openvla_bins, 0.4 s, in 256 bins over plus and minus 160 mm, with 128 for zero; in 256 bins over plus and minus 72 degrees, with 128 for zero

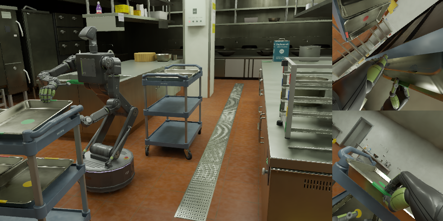R -752 -58 1790, 4 92 -40, 3 -40 -92, 0, tips 17 39 121, 21 51 125, 4 49 123, -13 47 121, -28 50 109. L -710 -17 1842, -39 -81 -44, 77 -55 32, 28, tips 55 -104 75, 27 -140 101, 5 -153 102, -18 -145 97, -40 -122 85. Base. Camera 1314, -2 -96 -26

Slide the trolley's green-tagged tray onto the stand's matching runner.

140 106 199 128 128 128 0 128 128 128 128 128 128 128 128 128 128 128 128 128 128 128 128 128 128 128 128 128 75 128 128 128 128 128 128 128 128 128 128 128 128 128 128 128 128 128 128
